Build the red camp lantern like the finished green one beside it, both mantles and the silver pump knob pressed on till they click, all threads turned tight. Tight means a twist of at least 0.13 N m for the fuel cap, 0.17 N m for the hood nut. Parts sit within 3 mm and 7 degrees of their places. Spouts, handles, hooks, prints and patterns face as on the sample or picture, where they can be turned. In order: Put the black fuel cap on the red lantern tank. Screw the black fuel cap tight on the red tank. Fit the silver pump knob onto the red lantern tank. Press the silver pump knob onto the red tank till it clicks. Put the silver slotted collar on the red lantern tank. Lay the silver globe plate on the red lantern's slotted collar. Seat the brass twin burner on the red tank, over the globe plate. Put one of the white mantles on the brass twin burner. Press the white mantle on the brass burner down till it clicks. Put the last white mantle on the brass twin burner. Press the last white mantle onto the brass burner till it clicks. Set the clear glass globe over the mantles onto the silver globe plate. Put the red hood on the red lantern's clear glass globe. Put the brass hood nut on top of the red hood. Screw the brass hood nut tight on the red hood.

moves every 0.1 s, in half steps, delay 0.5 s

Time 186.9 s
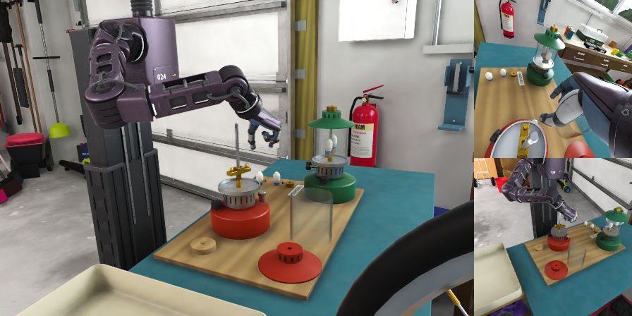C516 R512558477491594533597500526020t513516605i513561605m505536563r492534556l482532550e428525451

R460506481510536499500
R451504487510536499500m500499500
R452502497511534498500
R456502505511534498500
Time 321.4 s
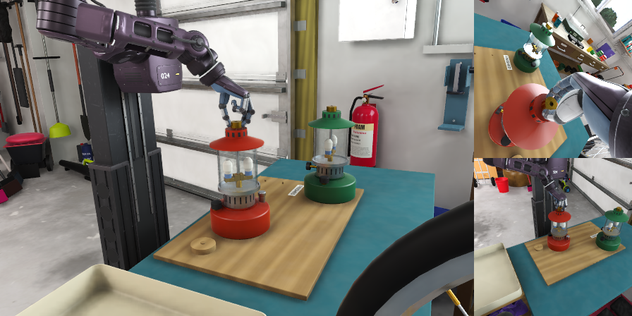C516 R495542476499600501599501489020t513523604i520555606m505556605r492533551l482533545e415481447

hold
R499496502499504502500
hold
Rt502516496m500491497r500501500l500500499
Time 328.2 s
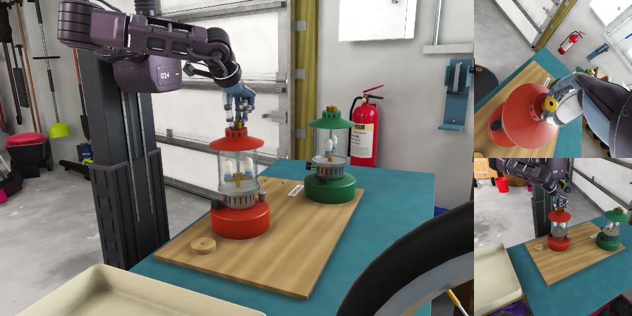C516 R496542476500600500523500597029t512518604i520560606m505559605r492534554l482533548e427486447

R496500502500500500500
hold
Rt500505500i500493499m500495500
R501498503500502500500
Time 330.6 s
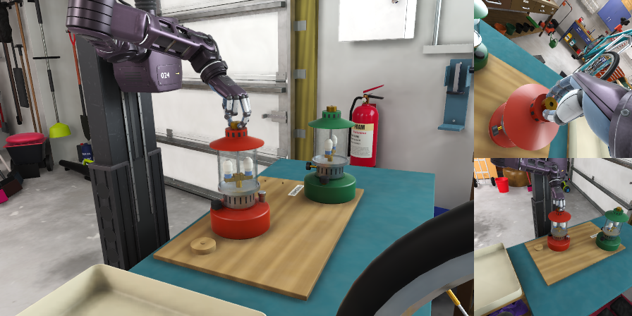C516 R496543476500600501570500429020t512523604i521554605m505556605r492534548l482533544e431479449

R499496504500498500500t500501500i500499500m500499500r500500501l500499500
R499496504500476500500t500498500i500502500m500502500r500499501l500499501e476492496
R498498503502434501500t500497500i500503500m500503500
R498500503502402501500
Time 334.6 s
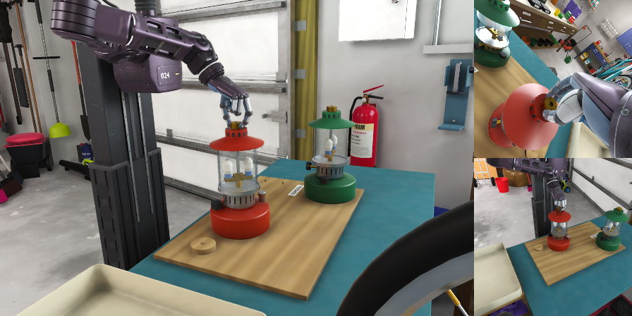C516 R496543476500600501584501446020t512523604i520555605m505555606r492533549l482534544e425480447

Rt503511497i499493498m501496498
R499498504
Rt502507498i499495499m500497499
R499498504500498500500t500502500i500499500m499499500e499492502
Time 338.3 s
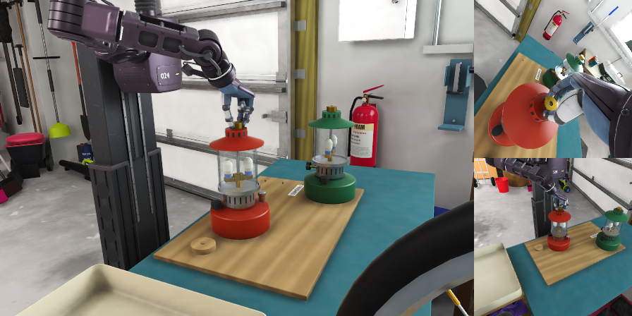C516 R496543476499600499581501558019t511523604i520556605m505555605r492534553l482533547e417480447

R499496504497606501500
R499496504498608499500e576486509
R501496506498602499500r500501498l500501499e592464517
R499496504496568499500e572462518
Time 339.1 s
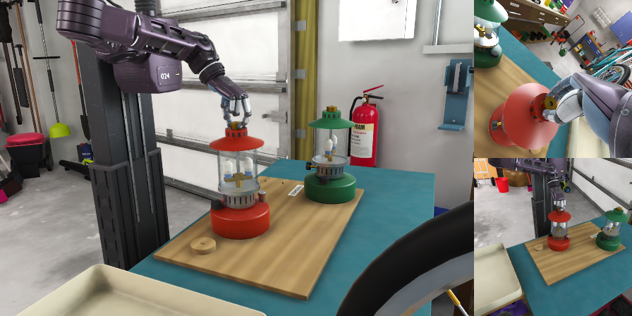C516 R495543476500600502577501437019t511523604i520556606m504555605r492534549l482534544e427479448

Rt503510497i499493498m500495498r500501500
R499496504498498499500t500502500i500499500m500499500r500501500e497494501
R499496504500478500500t500499500i500502500m500502500r500499500e479490499
R499498504500438500500t500497500i500504500m500504500r500499500
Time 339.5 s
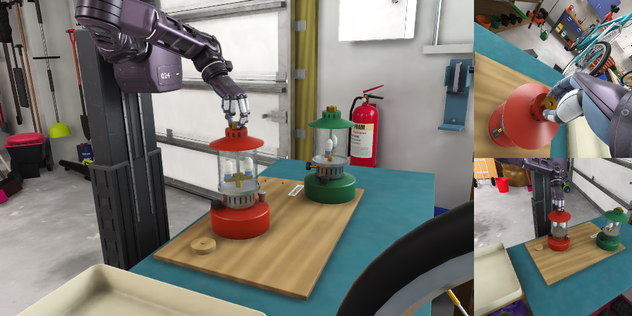C516 R495543476500600501568501426019t512523604i520556606m504555605r492535548l482535543e432477449

R499498504500402500500
R496500502500390500500
R497500501500392500500
R500500500500404500500r500500502l500500501
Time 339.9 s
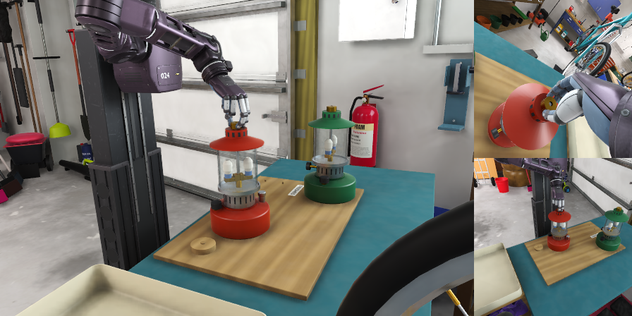C516 R496543476499600501575501434023t512521604i520558606m504557606r492535548l482535543e431476449

R503498502501414498500
R503498502500420500500
R502500501500418500500l500500501
R499500502500416500500r500500502
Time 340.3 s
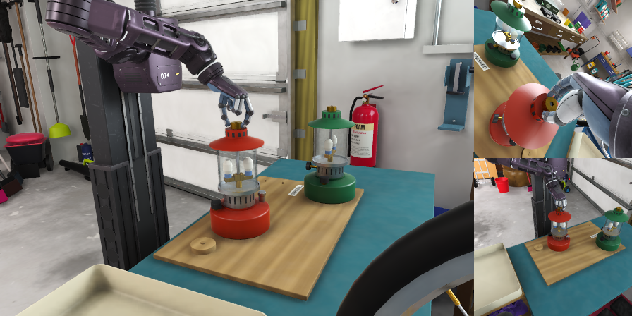C516 R495543476499600500600501502027t512520604i520560606m504559605r492534548l482535543e416478447

R501500503501410498500t501499500m501500500r500499503l501498503
R499500504503398499500r500498503l500499503
R501500506503388499500r500499503
R501498506501390498500i500499500l500500501e582508513
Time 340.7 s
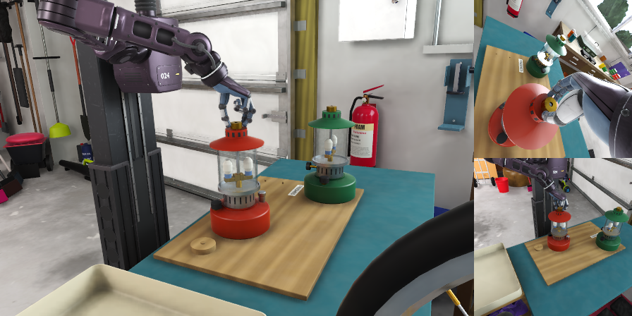C516 R495542476499600499587502549027t512520604i520560606m504559605r492534549l481535544e416478447

R502498504500410500500r500501502l501499502
R499498504500450500500l501499502
R498500503
Rr500500501l500500501
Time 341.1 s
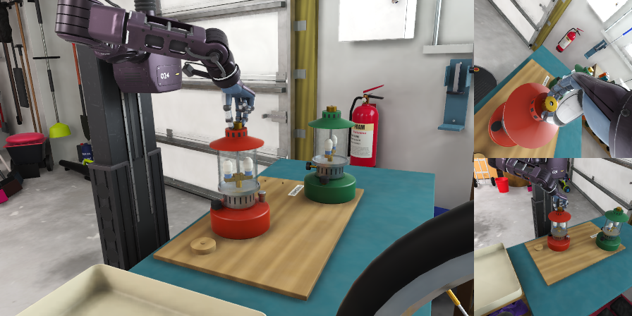C516 R495543476499600500536500593028t512519604i520560606m505559605r492533553l481534547e426484447

hold
Rt500502501i500495500m500496500
Rt500504501i500494500m500495500
R501498503500506500500t500504500i500494500m500495500
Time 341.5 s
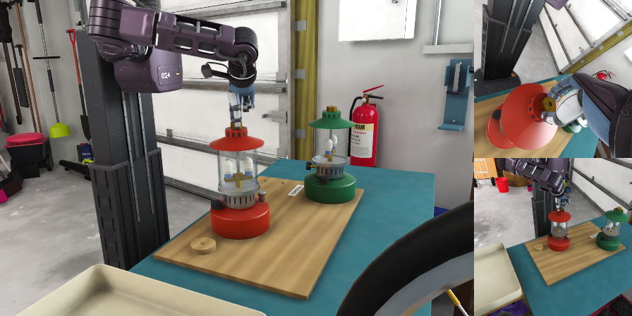C516 R496543476500600501495499600028t513519604i520559606m505559605r492534555l482533549e436484449

R499498502497540501500i500499500m500494500
R499500502497584501500t500507499i500496499m500497499
R497500501498612499500t501513497i499492498m500495498r500500498l500500498e412488485
R496498502498618499500t503520494i498489496m499493496
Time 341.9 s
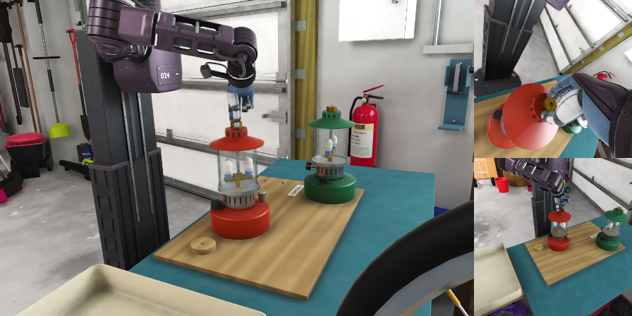C516 R496543476500600501496499600023t513520605i520556606m505556606r492534556l482533550e436484449

R496498502500608500500i498489496m499491496r500500497l501500498
R498498503501594498500t505517495i498488496l501501498e451474502
R498498503501584498500r500500498e466484501
R498498506500582500500r500500498l500500498e475508498
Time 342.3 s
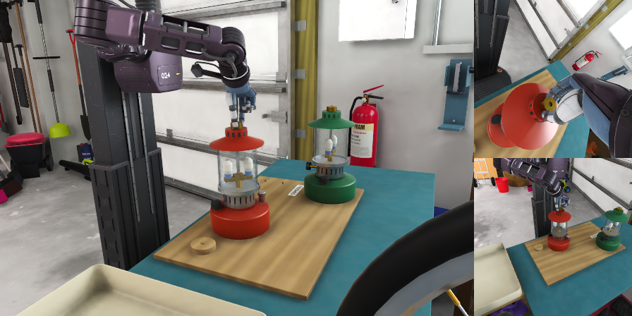C516 R496543476499600499551501586020t511523605i520555606m505555606r492534555l482533549e425483447

R498498506500584500500r500500498l500500498
R498498503498588499500
R499496504498598499500r500500498l500500498
R499496504498608499500
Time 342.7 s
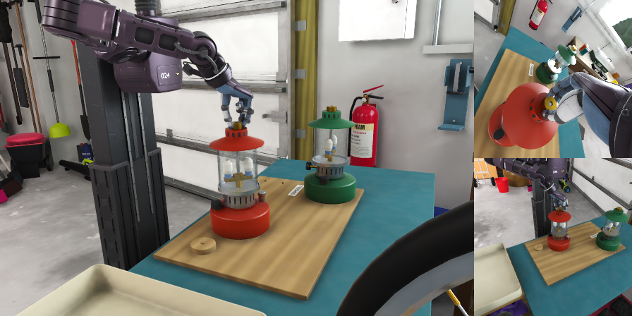C516 R496543476499600500590501544019t511523604i520555606m505555605r492534552l483534547e415479447

R501496506498608499500e580488509
R501496506497598498500r500501498l500501499e590466516
R499496504497562498500
R499496504497526501500
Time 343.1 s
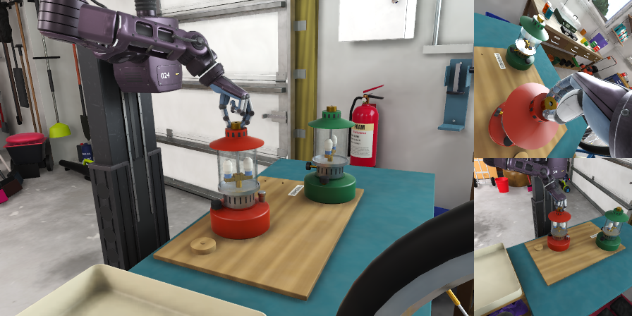C516 R495543476498600501597502474019t511523604i520555606m504555605r492533550l482534544e416481447

hold
Rt505517494r499501499
hold
Rt502509498i499494499m500496499e499490502
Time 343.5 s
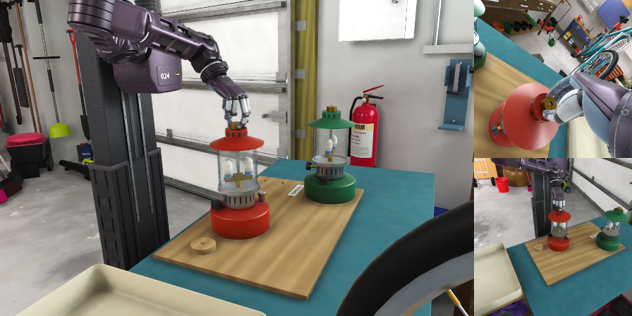C516 R496543476500600501570500428019t511523604i520555606m504554605r492534548l482534543e431478449

R501496506500498500500t499500500i500500501m500501500r501499500
R499496504500472500500t500498500i500502500m500502500e473492497
R499498504500430500500t500496500i500504499m500504499
R498498503500398500500e402530481
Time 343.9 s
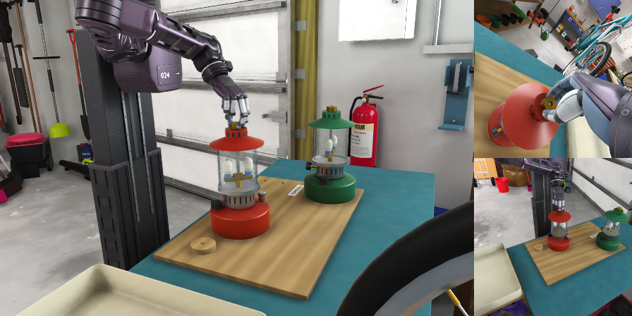C516 R495543476499600500568501427019t512523604i520555606m504554605r491535547l482535543e432477449

R497500501500390500500m500502500
R497500501501394498500i500502500r500500501l500500501
R502498501501404498500t501500500i500501500r499500503l500500502
R503498502501414498500r499499503l500499503
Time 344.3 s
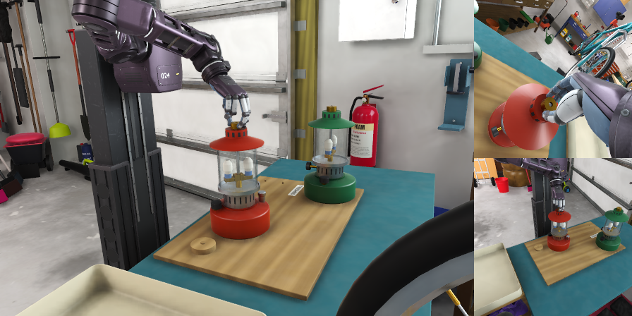C516 R496542477499600500587501451026t511520604i520558606m504558605r493534547l482535543e427476449

R502500501500418500500r500500502l500500502
R502500501500418500500i500499500m501500500r500500502l500500502e520506499
R501500503500416500500r500500502l500500502
R501500503501404498500
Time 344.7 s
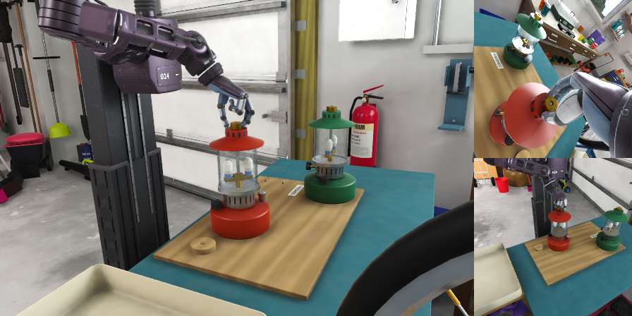C516 R495542476499600500598501520029t512518604i520561605m504560605r492534549l482534544e414480447

R499500504503392499500r500500502
R501498506503388499500l500500501e580514509
R502498504500394500500r500500502l500500501
R502498504500422500500r500500502l501499502
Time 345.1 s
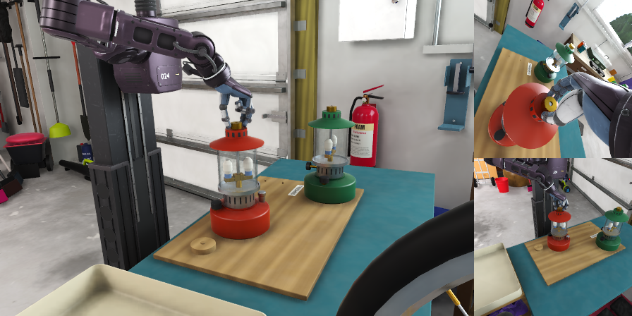C516 R495542476499600499571501570028t512519604i520560605m505560605r492534552l482534547e418481447

R499500504500462500500
hold
hold
hold
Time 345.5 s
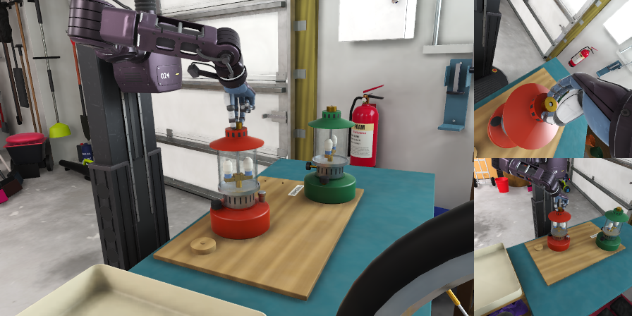C516 R496542476500600500512500599028t512519604i520560605m505560605r492534553l482534548e432484448

Rt501505500i500495500m500494500
R501500503500510500500
R499500502497550501500t500505500i500495500m500494500e461490491
R496500502497592501500t500501500i500499500m500499500
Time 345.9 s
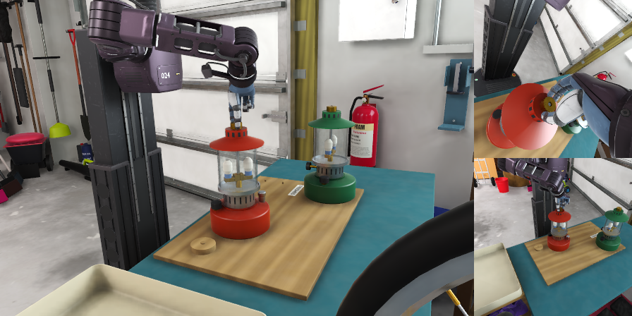C516 R496542476500600501495499600028t512519604i520560605m505560605r492533555l482533550e436485449

R496498502498614499500t501507498i499496499m500496498
R496498502501618498500t503514496i498493498m500493497r500500498l500500498e414482492
R498498503501606498500t504518494i498491497m499490495
R498498503500592500500t504517495i499490497m499490496r500500497
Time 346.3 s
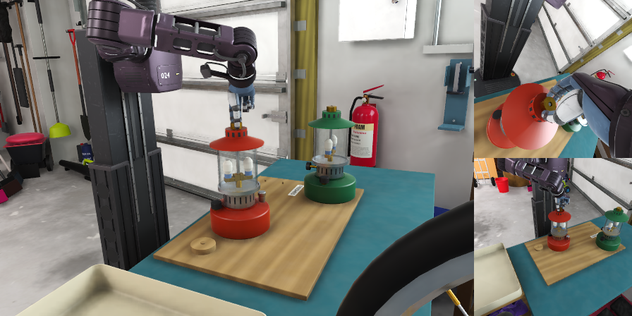C516 R496543476499600500508500600022t512521605i520556606m505555606r492533555l482533550e433485449

R498498506500584500500t504516495i499490497l500500498e468492501
R498498506498582499500r500500498
R498498506498584499500r500500498l501500498
R498498506498588499500
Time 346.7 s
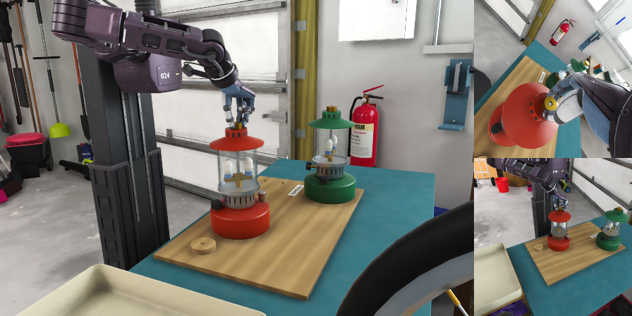C516 R496543476499600500576501565020t511523604i520556605m505555605r492533554l482533548e418481447

R499496504498600499500r500500498l500501498
R499496504498610499500
R501496506499608497500e583488511
R501496506498592499500r499501498l500501498e586472518
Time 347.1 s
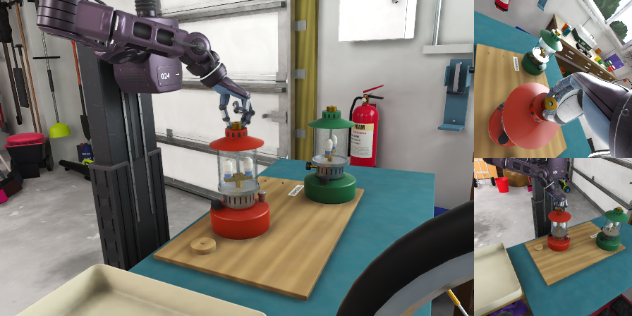C516 R495543476498600500600502506019t511523604i520556605m505555605r492533551l483533546e414480447

R499496504498556499500
R501496503
hold
Rr500501500
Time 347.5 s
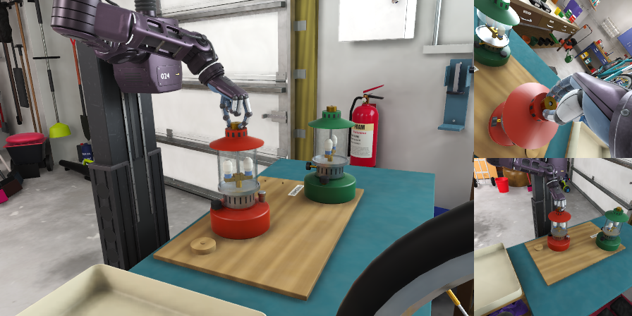C516 R495543476499600501579501438019t512523604i520556605m505555605r492533549l482534544e425479448

hold
hold
hold
R504494505
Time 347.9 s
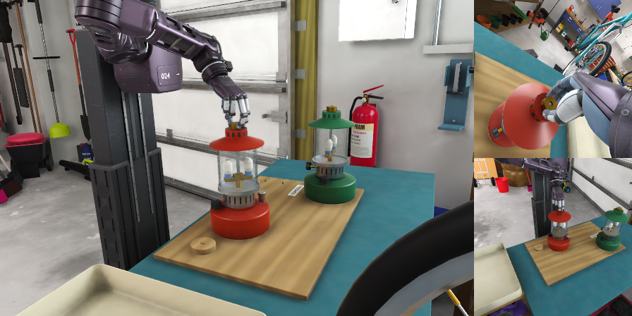C516 R495543476500600501568501426019t512523604i520556605m505554605r491534547l482535543e432477449

hold
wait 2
R499494504500498500500t503515496i498491498m500493497e499490504
R499494504500490500500t501507499i499496499m500497499e490486501
R499496504500452500500t500499500i500501500m500501500e453498491
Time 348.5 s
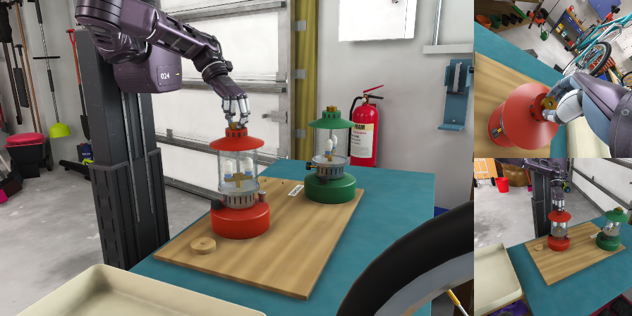C516 R496543476500600501568501427019t512523604i520555605m505554605r492535548l482535543e432477450

R499496504500410500500t500498500i501503500m500503500e414522482
R498498503500390500500t500497500i501504500m500504500e402536481
R496500502500390500500i500503500
R499500502500400500500
R503498502501410498500
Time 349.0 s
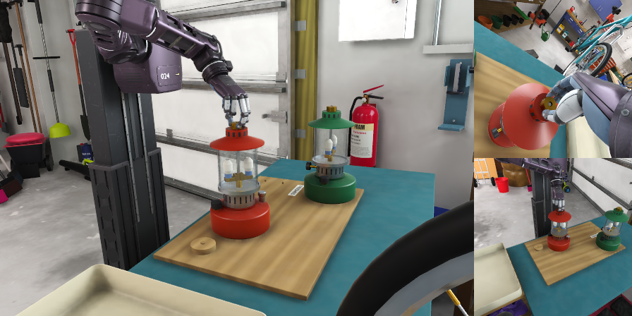C516 R496543476499600501577501436021t512521605i520556606m504555605r492535548l482535543e429475449

R503498502501416498500m500501500r500500501l500500501e494512498
R502500501501414498500r500499503l500500502
R500502500500410500500t501500500m501501500l500499502
R501500503500404500500r500499506l501498505
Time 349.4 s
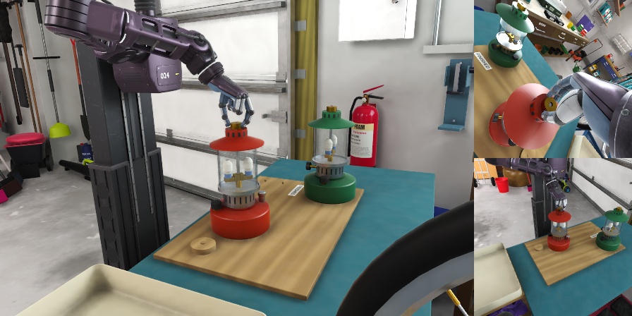C516 R495542476498600500600502497028t512519605i520559606m504559606r492535548l482535543e415480447

R501500506501394498500l500499503
R501498506503388499500l500500503
R499498504503390499500l500500501
R499498504500410500500r500500501l501499502e571498515
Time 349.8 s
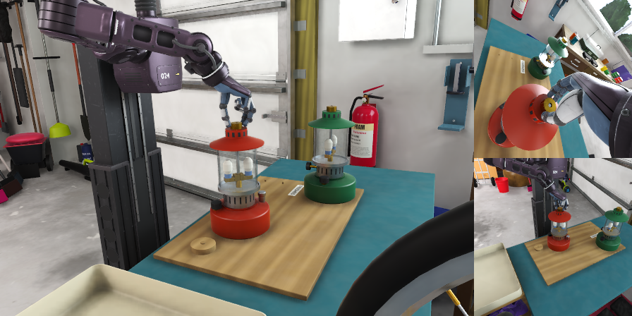C516 R496542476499600500584501554029t512519605i520560606m504560606r492534549l482535544e417483447

R499500504500450500500l500500501
R499500502498482499500l500500501
hold
hold
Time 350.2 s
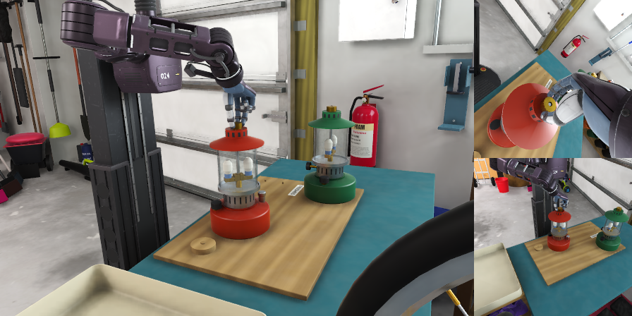C516 R496542476499600501518499598029t513519605i520560606m505560606r492533554l482533548e431487448

R499498504
hold
Rt500505500i500494500m500494500
R499500502500502500500
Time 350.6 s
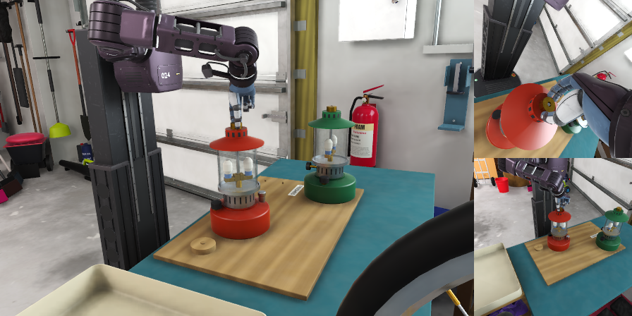C516 R496542476500600501495499600029t513519605i520560606m505560606r492533555l482533550e436486449

R499500502500520500500t500502500i500494500m500494500
R499500502499562502500t500499500i500499500m500494500e450492489
R499498502497600501500t501507499i499496499m500497499
R496498502498616499500t502515496i499493498m500495497r500500498l500500498
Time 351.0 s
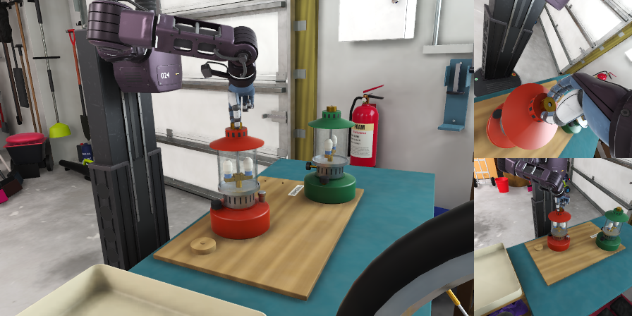C516 R496542476500600500495500600028t513519605i520560606m505560606r492533555l482533550e436486449

R496500502499614497500t503521494i498490497m499492496l501500498e421484494
R498500503501602498500m499491496r500500497
R499498504500590500500t505518495m499490496l501501498
R498498506500586500500r500500498e471496500
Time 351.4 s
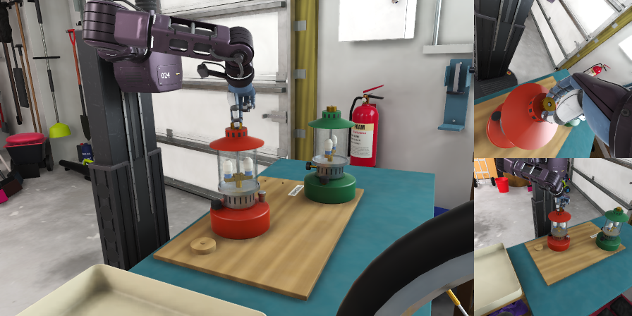C516 R496542476499600500523500597023t512519605i521555606m506554606r492533555l482533550e428485447

R498498506500586500500r500500498l500500498e484520499
R499498504500586500500
R499498502498596499500m500489495r500500498l500500498
R501498503498608499500
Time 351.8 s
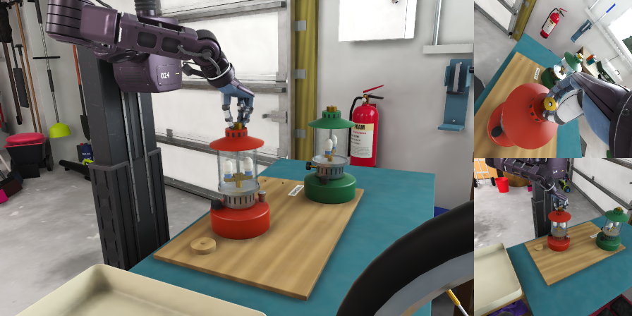C516 R496543476499600500587501550020t510522604i520555606m505555606r492533552l483533547e415481447

R502496501498594496500t508517495r500501498l500501498
R501496503497564498500
R501498503500494500500
Rt511517495m499487495r500501499l500501499
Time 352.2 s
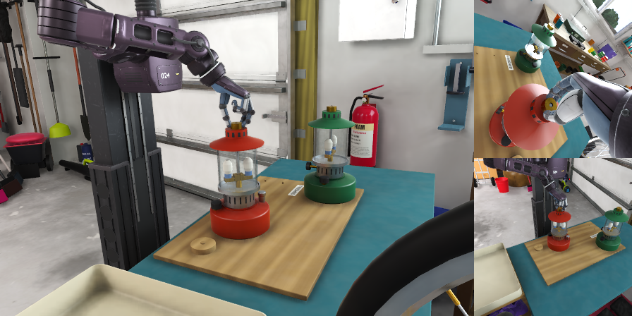C516 R496543477498600501600502500019t510523604i520554605m505556606r492533551l482533546e415484446

R497498501
hold
hold
Rt506515496i499494498m499490496r500501499
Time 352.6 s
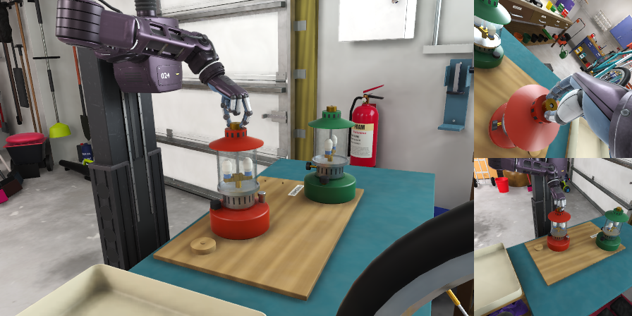C516 R496543477500600500586500449019t508523604i520552605m506557606r492534549l482534544e422484447

R499498504498496499500t503506499i499497500m499496499
R499500504498480499500t500499500i500501500m500501500r500499500
R499502502498466499500t500497500i500503500m500503500r500499501
R499502502500460500500t500496500i500504500m501504500
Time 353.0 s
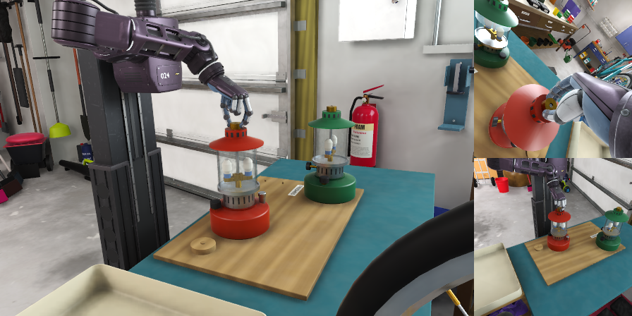C516 R496543476499600501592501460019t512523604i520553605m506556605r492535548l482535543e420485447

R499502502500458500500i500503500e474496500
R501502503500458500500t500499500i500503500r500500501l500500501
R502502501500460500500t501500500r500500502l500499503
R501502503500464500500m499500500
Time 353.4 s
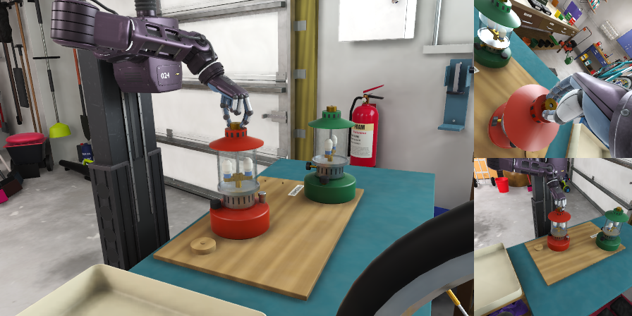C516 R496543477500600500596500472023t512521605i520555606m506557606r492535548l482535543e417485446

R501502503500472500500i500501500m499500500l501498502
R501500503500484500500r500500502l500500501
Rl500500501
hold
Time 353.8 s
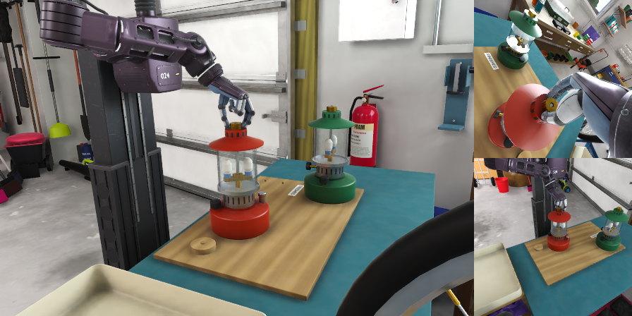C516 R495543476500600500600500497028t511518605i520558606m506560606r492535548l482535543e414485446

hold
hold
R500502500
R500504500
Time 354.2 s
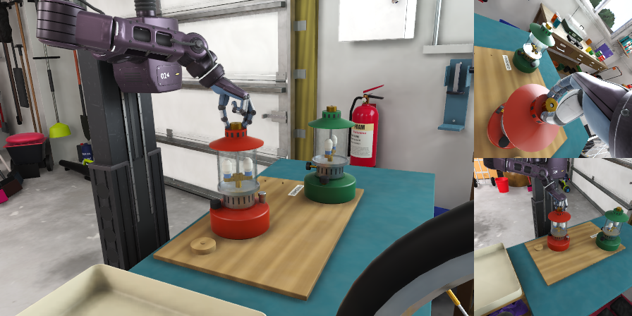C516 R496543477500600500599500514028t512518605i520559606m505559605r492534551l482534546e413484446

hold
R499504502
Rm501501500
Rt499500500
hold
Rt499500500
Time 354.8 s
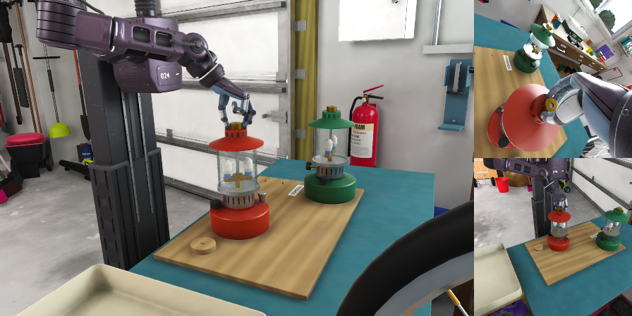C516 R495543476500600500599500514029t513519605i520560606m505560605r492535551l482534546e413485446

Ri500500499
hold
hold
Rm499500500
Ri500500501
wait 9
Ri500500499
hold
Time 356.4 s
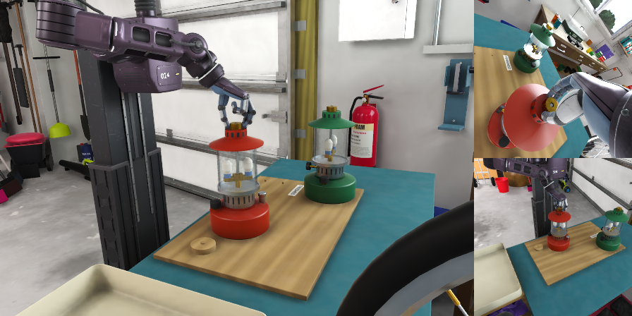C516 R495543476500600500599500514028t512519604i520560605m505560605r492535551l482534546e413485446

hold
Rt499499500
Ri500500501m501500500
hold
Rt500504500i500497500m500495500r500499504l501499504
R500502500i500495500
R499500497t501505500i500495500m499495500
Rt500502500i500495500m499500500
Rt500505499i499498499m500497499
Rt501516495i498492497m500492497r500500498l500500498
Rt502526490i498487496m500487495
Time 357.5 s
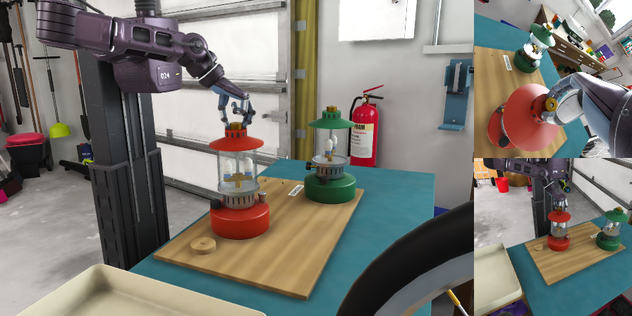C516 R495543476500600500599500514024t512520605i520557605m506557605r492534555l482533550e413485446

Rt503528488i498485495m499487494r500500497
Rt503528489i498485495m499487494l500500498
R502500501500504500500i497484495r500500498
R502500501500512500500r500500498l501500498
R502500501499516502500r500500498l501501498
R502500501499520502500
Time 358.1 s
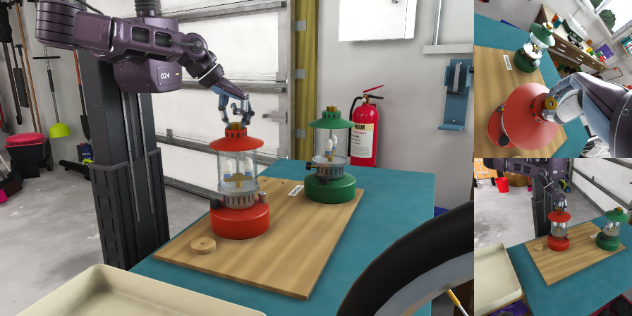C516 R495543476500600500599500514019t513524604i520555605m505555605r492534553l482533548e412485446

R502502501499520502500r499500498l500500498
R500502500500520500500
R500502500498518499500
R501500498498516499500i498486495r500501499l500501499
